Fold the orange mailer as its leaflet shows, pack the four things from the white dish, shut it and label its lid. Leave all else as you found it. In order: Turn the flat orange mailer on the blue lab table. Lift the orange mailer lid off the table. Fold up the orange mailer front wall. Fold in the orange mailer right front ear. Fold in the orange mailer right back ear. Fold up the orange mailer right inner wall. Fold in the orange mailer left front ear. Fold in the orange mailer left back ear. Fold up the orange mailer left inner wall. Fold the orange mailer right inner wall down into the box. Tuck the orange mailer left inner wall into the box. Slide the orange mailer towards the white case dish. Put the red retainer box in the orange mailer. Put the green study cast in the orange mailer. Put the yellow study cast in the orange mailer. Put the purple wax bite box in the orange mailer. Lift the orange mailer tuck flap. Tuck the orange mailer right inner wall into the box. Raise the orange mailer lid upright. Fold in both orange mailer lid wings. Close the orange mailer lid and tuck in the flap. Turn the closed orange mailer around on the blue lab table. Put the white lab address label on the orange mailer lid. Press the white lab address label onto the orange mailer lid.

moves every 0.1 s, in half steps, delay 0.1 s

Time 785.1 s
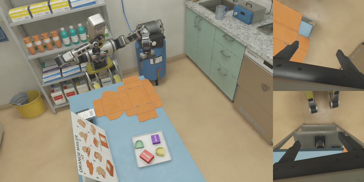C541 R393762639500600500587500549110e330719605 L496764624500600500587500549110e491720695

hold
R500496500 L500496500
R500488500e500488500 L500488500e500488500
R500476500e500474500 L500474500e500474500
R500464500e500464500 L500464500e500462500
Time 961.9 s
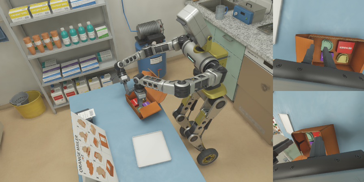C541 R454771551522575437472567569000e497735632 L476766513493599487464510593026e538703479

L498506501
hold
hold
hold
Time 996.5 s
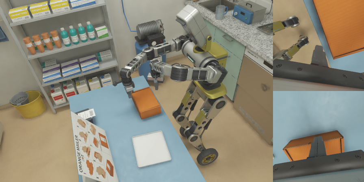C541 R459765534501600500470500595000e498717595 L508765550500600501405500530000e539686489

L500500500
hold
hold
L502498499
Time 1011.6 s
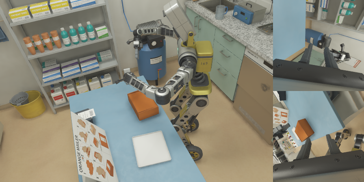C541 R474748631490570430511571570044e537731708 L454744574481546587492411545034e514714477

L435524394507462505500
L437526393506460504500
L437524393506460504500
L437524393507462505500
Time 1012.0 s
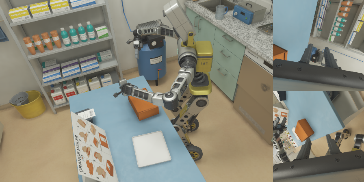C541 R474748631490570430511571570044e537731708 L440750552455540580483408536034e524718470

L436526391507460505500
L438524390507460505500
L438522390507460505500
L438524390507460505500
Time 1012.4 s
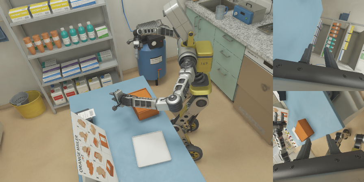C541 R474748631490570430511571570044e537731708 L424755525430533563477406524034e530722468

L438526392506462504500
L441528402506464504500
L443530419505466504500
L450540458504480503500
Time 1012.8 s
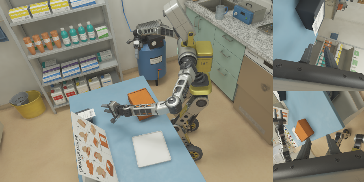C541 R474748631490570430511571570044e537731708 L411761504414528543475404513034e528728470

L459546494501492502500
L475532508
hold
hold
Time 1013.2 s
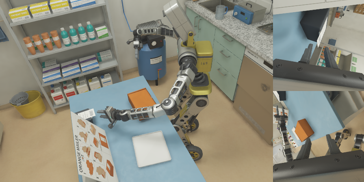C541 R474748631490570430511571570044e537731708 L405768503413527541475404512034e523734474

L501500502
hold
L489502505
L479504508
L472508512
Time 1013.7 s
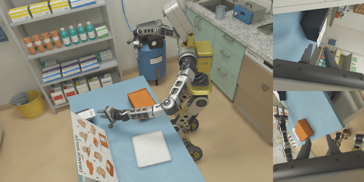C541 R474748631490570430511571570044e537731708 L405768504413527541475404512034e522734474

L472510512
L472510512
L472508512
L471508513
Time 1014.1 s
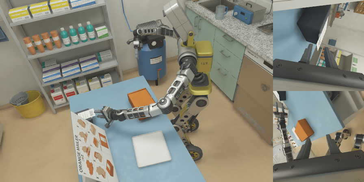C541 R474748631490570430511571570044e537731708 L398770506413527541475404512034e515736481

L472508512
L484506508
L495500503500500500500
L500498500
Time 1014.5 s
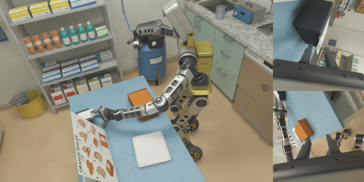C541 R474748631490570430511571570044e537731708 L394771509413527541475404512034e511738485

hold
L500500500500500500466
hold
hold
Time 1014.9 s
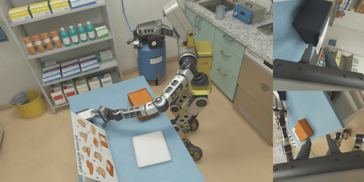C541 R474748631490570430511571570044e537731708 L394771509413527541475404512026e511738485

hold
L499504498
L495494498
L487480496
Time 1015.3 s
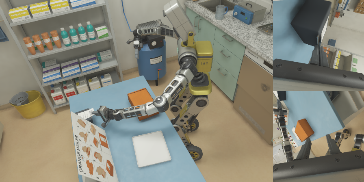C541 R474748631490570430510571570044e537731708 L393770509413526541476404511001e511738485

L479464495497502499500e481468507
L479456497499504498500e476462510
L478446496499508498500
L476442497496512497500
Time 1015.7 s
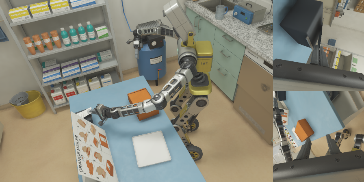C541 R474748631490570430511571570044e537731708 L389762508414528543475404512000e506730487

L477444503496516497500
L481446507496520497500
L502452521495526498500
L534460550494532496500
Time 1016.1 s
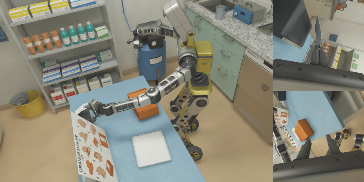C541 R474748631490570430511571570044e537731708 L385752508420530551475405517000e499725495

L563472571493538495500
L578478584493540495500
L584482590493542495500
L586482591493542495500
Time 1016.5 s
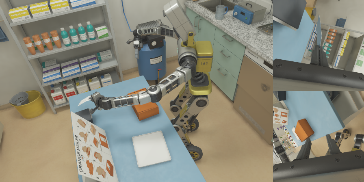C541 R474748631490570430510571570044e537731708 L396745522437536569479407528000e503720488

L585484587493538495500
L580488583494532496500
L577494580496526497500
L573498577496522497500
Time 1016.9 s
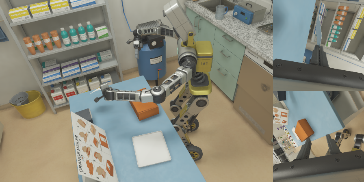C541 R474748631490570430511571570044e537731708 L417741543461542582486409539000e509716482

L571500574496520497500
L571498574496520497500
L569498575496520497500e505488497
Re500500500 L569500575496520497500e498486501
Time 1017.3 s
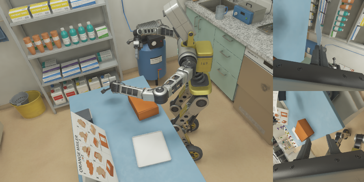C541 R474748631490570430511571570044e537731708 L430741557472545585489411543000e511715480

L570500572496520497500e496488505
L570498572496520497500e496492505
L571496574499520498500e491490509
L571500574498520496500
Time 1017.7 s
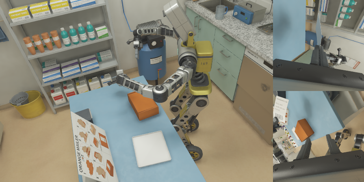C541 R474747631490570430511571570044e537730708 L447740575487547587495412547000e510712481

L570500572496520497500
L570498572496520497500
L556500557496516497500
L528500528
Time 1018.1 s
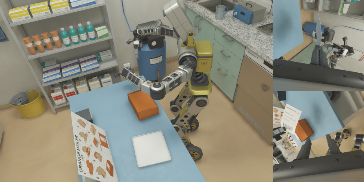C541 R474748631490570430511571570044e537731708 L463741590501550587501413550000e506709486

hold
hold
L500498500
hold
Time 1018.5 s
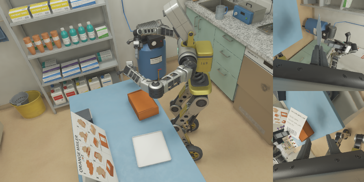C541 R474748631490570430511571570044e537731708 L465741592503550586501413550000e505709486

L500500500
B498500497
B494500488
B487500475
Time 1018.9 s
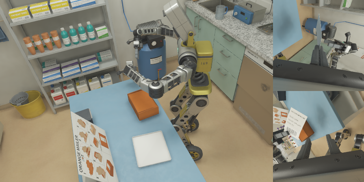C541 R475748631490570430511571570044e538731708 L465741592503550587501413550000e505709486

B480501462
R504498503 L504498503 B474501450
B470502440
L501500502 B466502432
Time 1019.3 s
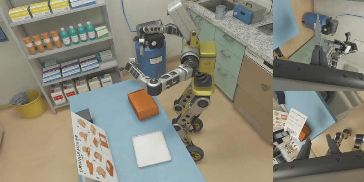C541 R487748641482570431518571568044e559731711 L474740603512550586506413550000e503709493

L501500502 B463502427
B462502425
R501500502 B463503427
B465503431
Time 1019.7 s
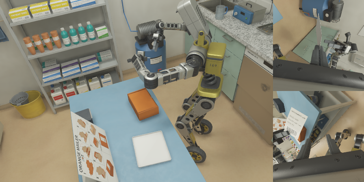C541 R516748657468570437532571563044e601731709 L495740623530550581517413547000e499709509

B469502437
R499500498 B473502445
B478501456
L496500497 B484500469
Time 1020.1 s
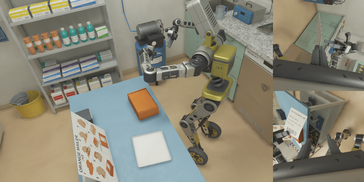C541 R544748665456570444543571555044e637731700 L516740636545550574526414543000e499709523

R497502499 B492500483
R496502500 B500500491
L496502500 B511500486
L498502501 B522500471
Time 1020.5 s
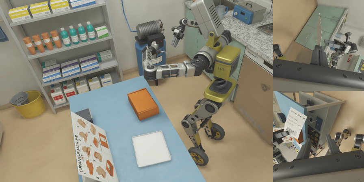C541 R553748666453570447547571552044e648731696 L524740639550550571529413541000e499709528

R500502504 B533499454
L500502504 B542498441
B548497434
R501500502 B550496431
